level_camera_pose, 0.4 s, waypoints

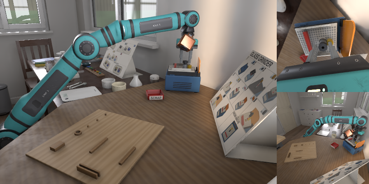R 264 250 1130, -1 100 0, 99 1 -10, 36. Base. Camera 414, 0 36 93, 100 0 0
R566563533499600500599501490036 B500500500

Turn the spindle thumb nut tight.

R566562533500600500558500581036
